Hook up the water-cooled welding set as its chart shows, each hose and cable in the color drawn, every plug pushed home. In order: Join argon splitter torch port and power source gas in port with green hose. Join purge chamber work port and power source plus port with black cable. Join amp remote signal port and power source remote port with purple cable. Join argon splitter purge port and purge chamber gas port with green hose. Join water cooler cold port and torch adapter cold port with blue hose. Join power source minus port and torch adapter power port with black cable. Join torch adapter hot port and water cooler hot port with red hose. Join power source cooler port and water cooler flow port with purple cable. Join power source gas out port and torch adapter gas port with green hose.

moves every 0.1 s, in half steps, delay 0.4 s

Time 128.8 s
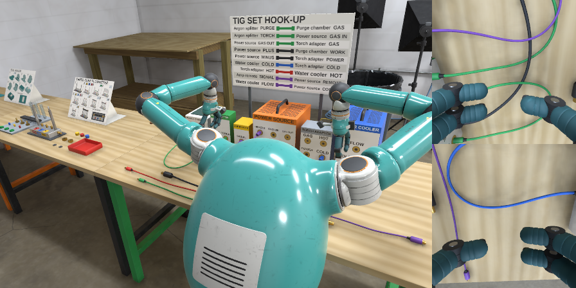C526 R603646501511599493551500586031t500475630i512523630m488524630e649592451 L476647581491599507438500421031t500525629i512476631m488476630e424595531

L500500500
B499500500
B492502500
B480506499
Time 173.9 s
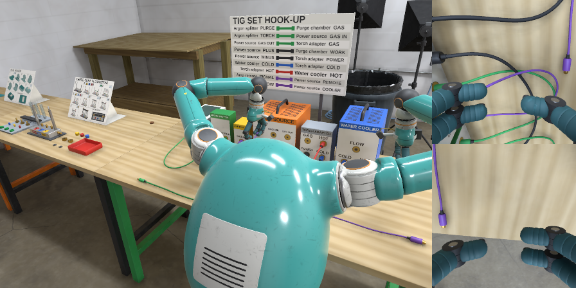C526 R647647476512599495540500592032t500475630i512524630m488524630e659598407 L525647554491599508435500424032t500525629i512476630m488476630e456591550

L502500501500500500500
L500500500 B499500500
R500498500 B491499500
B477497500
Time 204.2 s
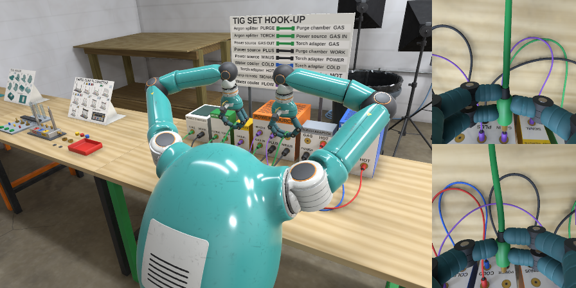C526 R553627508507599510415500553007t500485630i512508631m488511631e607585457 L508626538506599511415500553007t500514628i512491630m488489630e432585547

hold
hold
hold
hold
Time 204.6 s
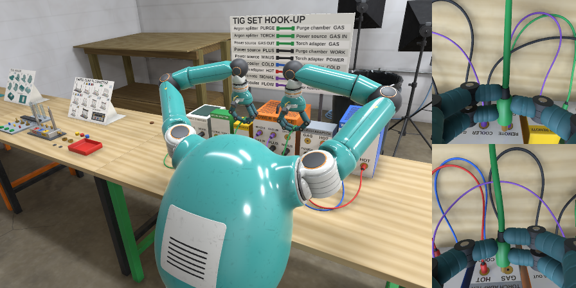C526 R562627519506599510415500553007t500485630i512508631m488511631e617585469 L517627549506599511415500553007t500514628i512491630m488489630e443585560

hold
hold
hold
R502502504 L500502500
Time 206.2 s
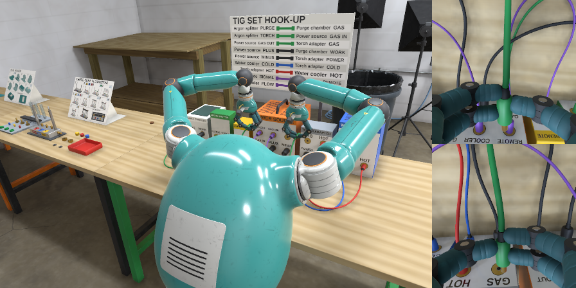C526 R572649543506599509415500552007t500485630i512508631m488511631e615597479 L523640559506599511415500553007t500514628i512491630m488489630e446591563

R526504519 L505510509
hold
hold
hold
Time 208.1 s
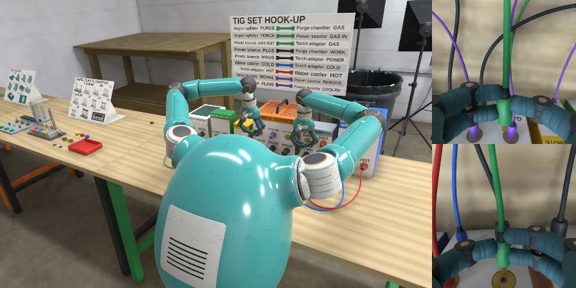C526 R582663553506599510414500551007t500485630i512508631m488511631e615608481 L527649565506599511415500553007t500514628i512491630m488489630e449596565

R509500515
R510500519
R514500521
R514500521
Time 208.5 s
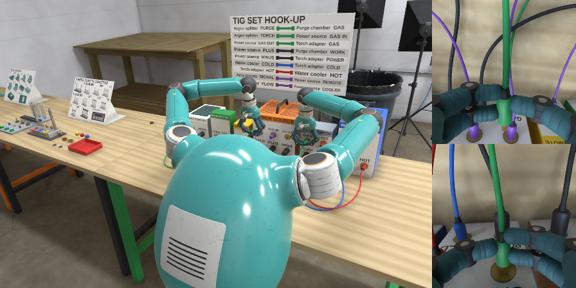C526 R584663556506599510414500551007t500485630i512508631m488511631e614607483 L527649565506599511415500553007t500514628i512491630m488489630e449597565

R510500519
R507500513
R503500505
R498500499
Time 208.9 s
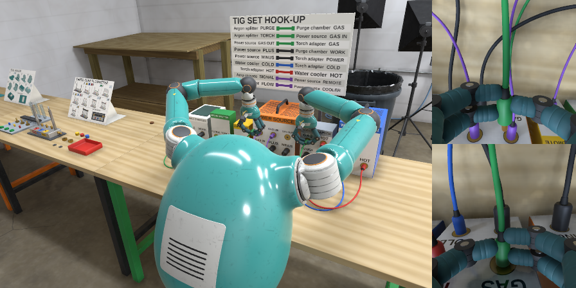C526 R586663559506599509414500551007t500485630i512508631m488511631e612608484 L526648565506599511415500553007t500514628i512491630m488489630e449596565

hold
R498500499
hold
hold
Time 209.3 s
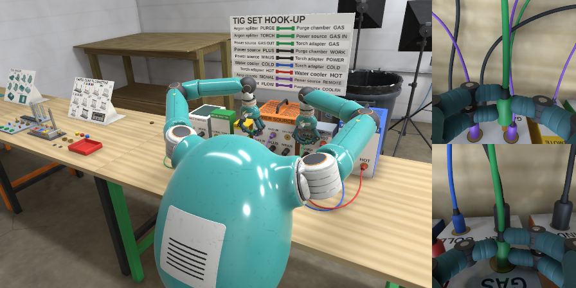C526 R586663559506599510414500551007t500485630i512508631m488511631e612608485 L526649565506599511415500553007t500514628i512491630m488489630e449596565

Rt500519488m500484491
Rt500513492i500493494m500490494
Rt500501497i500505498m500502498
Rt500492500i500513499m500510499
Rt500490501i500514500m500512500
Rt500489502i500512501m500511501
Rt500495500m500505500
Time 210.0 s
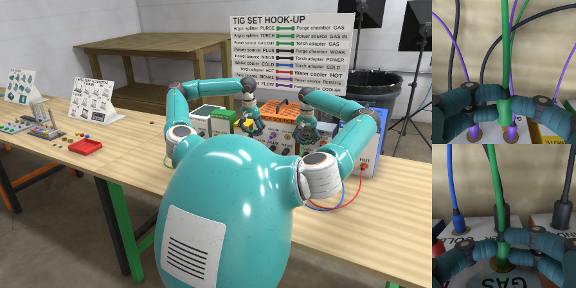C526 R586663559506599510414500551007t500486630i512508631m488511631e613608484 L527649565506599511415500553007t500514628i512491630m488489630e449596565

Rt500499499i500502500
hold
hold
R498496499
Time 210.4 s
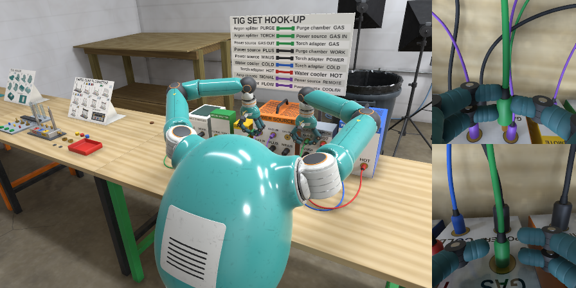C526 R586663559506599510414500551029t500476631i512522630m488522631e613608484 L526649565506599511415500553007t500514628i512491630m488489630e449596565

R495478493
R491454485
R491438470
R495430455 L504502498
R498428442e523456462 L521510494e520498501
R501430432 L541522487498502499500e540504504
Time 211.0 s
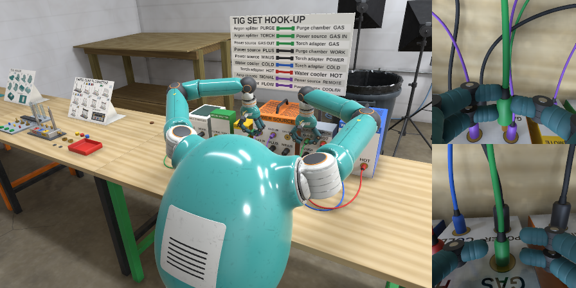C526 R585661558506599510414500551030t500476629i512523631m488523630e613607484 L527649565506599511415500553007t500514628i512491630m488489630e449597565

R508440424 L562530481497504500500e562512506
R516450417 L575538478499504502500e579516505
R524462414 L581540476500504500500
R529474410 L581542476500504500500
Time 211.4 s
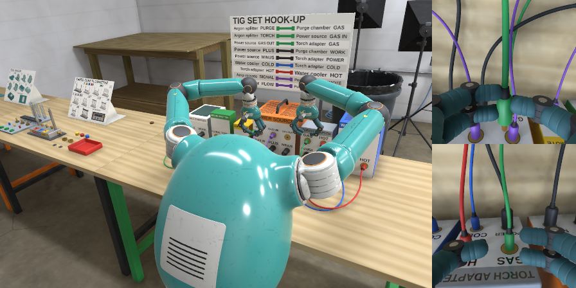C526 R584646549506599511414500551030t500476629i512523631m488523630e616599478 L528650565506599511415500553007t500514628i512491630m488489630e451596565

R530482409 L577538485
R531484412 L569530497498502499500
R528488425 L553516517498502499500
R521492442 L534506531
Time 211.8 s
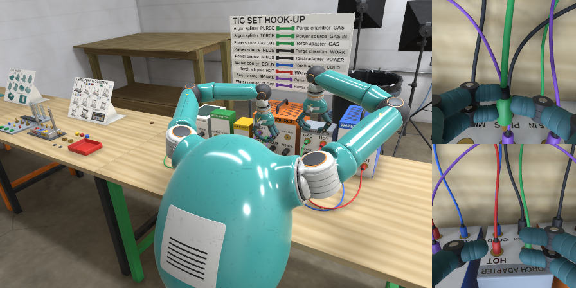C526 R587635532506599511414500551030t500476629i512523631m488523630e624593465 L543657560506599509417500555007t500514628i512491630m488489630e466600566

R510496469 L515502523
L505500507
hold
hold
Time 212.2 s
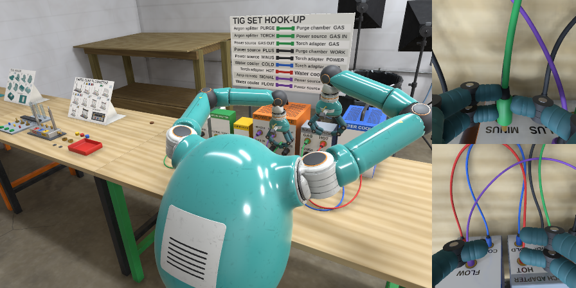C526 R593632513506599511414499551030t500476629i512523631m488523630e631592448 L558664560506599508418500557007t500514628i512491630m488489630e481605564

L507498511501500498500
L514496521503500500500
L515496523
L512498520
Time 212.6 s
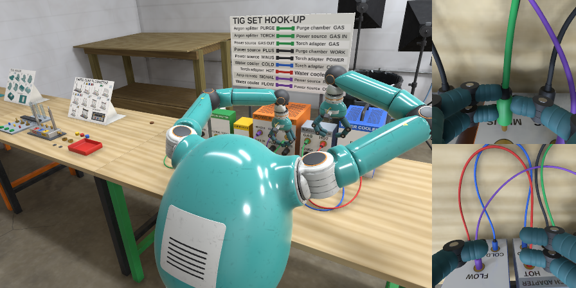C526 R595631509506599510414500551030t500476629i512523631m488523630e632592444 L560664562506599508418500557007t500514628i512491630m488489630e483605564

L510498519
L510500516
L510500513e508496496
Re500494497 L510500513e508494496
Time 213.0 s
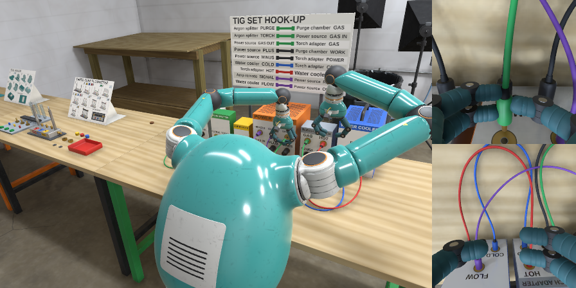C526 R595631509506599510414500551030t500476629i512523631m488523630e632592444 L562663566506599509418500557007t500514628i512491630m488489630e485605563

L510498516
L510500519
L512502520
L512500523501500498500
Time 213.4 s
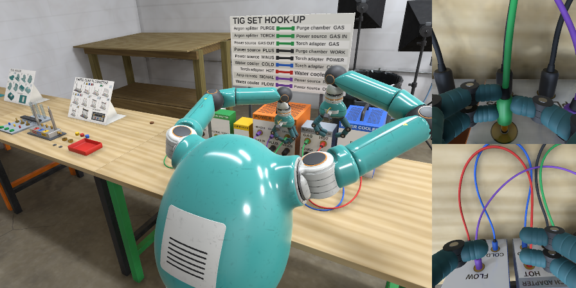C526 R595631509506599510414500551030t500476629i512523631m488523630e632592444 L565663569506599509418500557007t500514628i512491630m488489630e487605563

L510500519
hold
L502500507
L497500500
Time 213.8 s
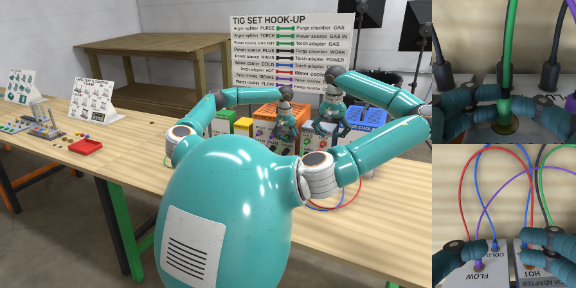C526 R594631509506599510414500551030t500476629i512523631m488523630e632591443 L566663572506599509418500557007t500514629i512491630m488489630e489606562

L498500499
L498500499
hold
hold
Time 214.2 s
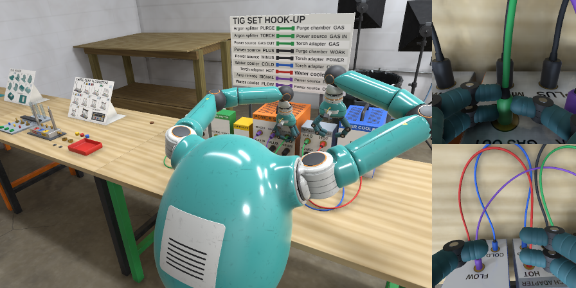C526 R594631509506599510414500551030t500476629i512523631m488523630e632591443 L567663572507599510418500557007t500514629i512491630m488489630e489606562

hold
hold
L498500499
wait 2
Lt500486491i500511494m500513493
Lt500495497i500502498m500503497
Lt500506501i500491500m500493499
Lt500510501i500487501m500489500
Lt500511501i500486500m500489500
Lt500507501i500492501
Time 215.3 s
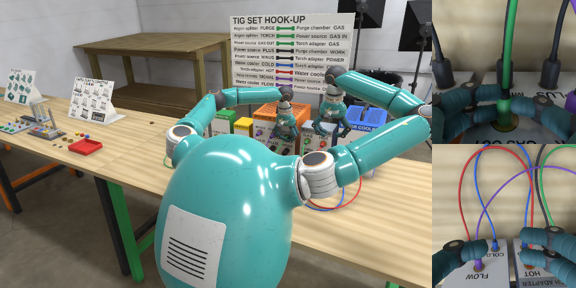C526 R595631509506599510414500551030t500476629i512523631m488523630e632591443 L567663572507599510418500557007t500514629i512491630m488489631e488606562

Lt500502500i500497500m500497500
hold
Lm500501500
hold
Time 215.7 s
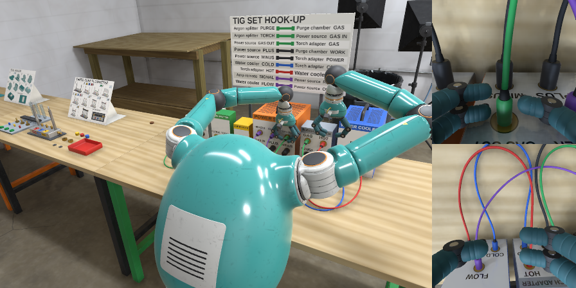C526 R595631509506599510414500551030t500476629i512523631m488523630e632591443 L566663572507599510418500557028t500523629i512479630m488479630e488606562

L498488496
L493466489
L484444482
L470432473
L458428466e462454503
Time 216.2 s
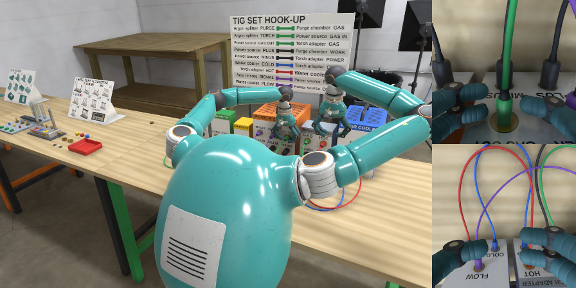C526 R595631509506599510414500551030t500476629i512523631m488523630e632591443 L566663572507599510418500557030t500524629i512477630m488477630e488606562

L448428463
L439434461
L430444459
L422456460
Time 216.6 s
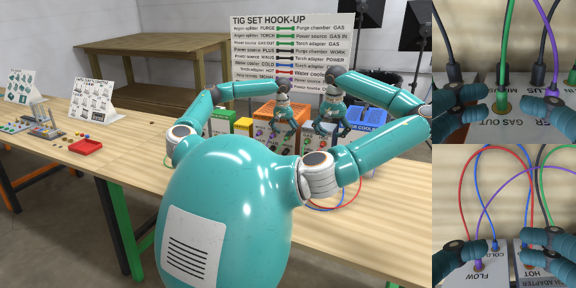C526 R595631509505599510414500551030t500476629i512523631m488523630e632591443 L562651567507599510418500557030t500524629i512477630m488478630e485600562

L416466460
L412476462e423484499
L411484464e420482494
L420486466
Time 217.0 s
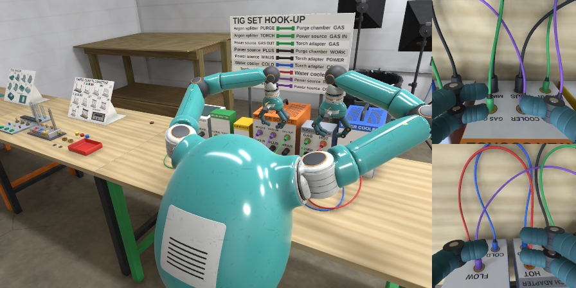C526 R595631509505599510414500551030t500476629i512523631m488523630e632591443 L548637559507599510418500557030t500524629i512477630m488478630e473592563

L433488471
L455494482
L481498492
hold
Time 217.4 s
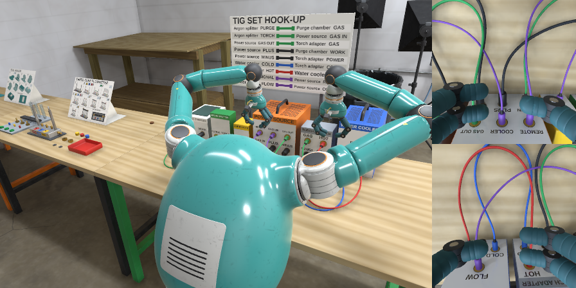C526 R595631509505599510414500551030t500476629i512523631m488523630e632592443 L529633551507599511418500557030t500524629i512477630m488478630e456588563

hold
hold
hold
hold
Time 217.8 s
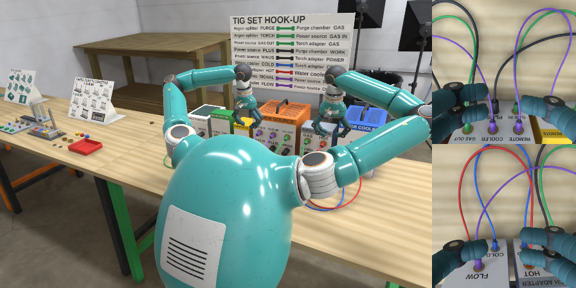C526 R595631509506599510414500551030t500476629i512523631m488523630e632592444 L521631547507599510418500557030t500524629i512477630m488478630e447587562

hold
hold
hold
hold
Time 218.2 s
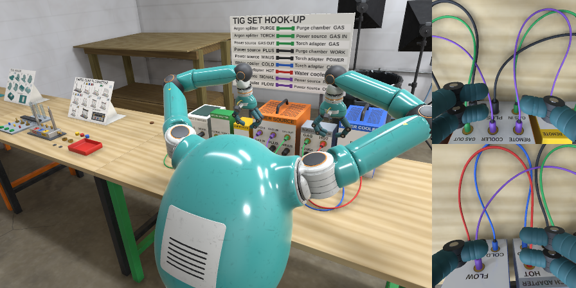C526 R595631509506599510414500551030t500476629i512523631m488523630e632592444 L521631547507599510418500557030t500524629i512477630m488478630e447587562

hold
hold
hold
hold
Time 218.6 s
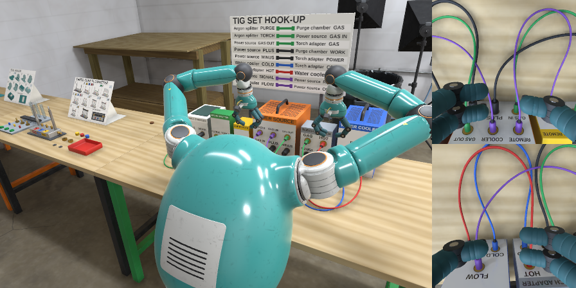C526 R595631509506599510414500551030t500476629i512523631m488523630e632592444 L521631547507599510418500557030t500524629i512477630m488478630e447587562

done
